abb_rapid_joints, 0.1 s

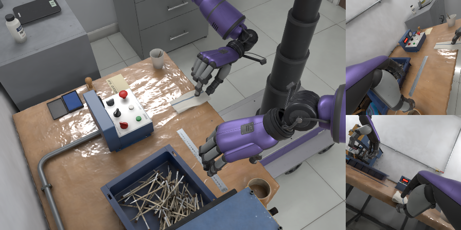R joints 36 24 -119 101 -58 -94 125, 487 -45 13, 69 23 -69, 71 0 70, 13, tips 27 54 218, 27 112 220, 11 76 129, -17 70 115, -37 68 104. L joints 60 67 -88 117 48 -38 30, 631 360 157, 0 0 -100, -82 57 0, 112, tips 26 -13 218, 37 -151 219, 7 -151 219, -22 -152 213, -48 -156 191. Torso joints 639. Camera 1043 774 1129, -27 -55 -79, -87 50 -5
T_ROB_R: MoveAbsJ [35.8,24.1,-118.6,101.1,-58.3,-93.8,124.6], vmax, fine, tool0;
T_ROB_R: g_MoveTo 13.2;
T_ROB_R: Set_thumb [26.8,54.4,217.8];
T_ROB_R: Set_index [27.2,111.9,219.7];
T_ROB_R: Set_middle [11.4,75.7,129.4];
T_ROB_R: Set_ring [-17.0,69.9,115.2];
T_ROB_R: Set_little [-36.9,67.7,104.1];
T_ROB_L: MoveAbsJ [60.1,67.0,-88.0,117.3,47.9,-38.3,30.2], vmax, fine, tool0;
T_ROB_L: g_MoveTo 111.7;
T_ROB_L: Set_thumb [26.1,-13.2,217.8];
T_ROB_L: Set_index [36.6,-150.9,219.5];
T_ROB_L: Set_middle [7.2,-151.3,219.2];
T_ROB_L: Set_ring [-21.6,-152.4,212.7];
T_ROB_L: Set_little [-47.7,-155.9,191.0];
Set_torso [638.6];

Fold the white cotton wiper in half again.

T_ROB_R: MoveAbsJ [35.9,24.1,-118.9,101.5,-58.3,-94.3,124.5], vmax, fine, tool0;
T_ROB_R: g_MoveTo 7.4;
T_ROB_R: Set_thumb [26.6,58.3,217.8];
T_ROB_R: Set_index [27.2,106.9,219.7];
T_ROB_R: Set_middle [11.3,75.9,129.8];
T_ROB_R: Set_ring [-17.1,69.9,115.3];
T_ROB_R: Set_little [-36.5,67.8,104.3];
T_ROB_L: MoveAbsJ [60.1,67.0,-88.0,117.4,47.8,-38.3,30.2], vmax, fine, tool0;
T_ROB_L: g_MoveTo 112.1;
T_ROB_L: Set_thumb [26.3,-12.6,217.8];
T_ROB_L: Set_index [36.6,-151.2,219.5];
T_ROB_L: Set_middle [7.1,-151.2,219.2];
T_ROB_L: Set_ring [-21.7,-152.6,212.7];
T_ROB_L: Set_little [-47.9,-156.4,190.9];
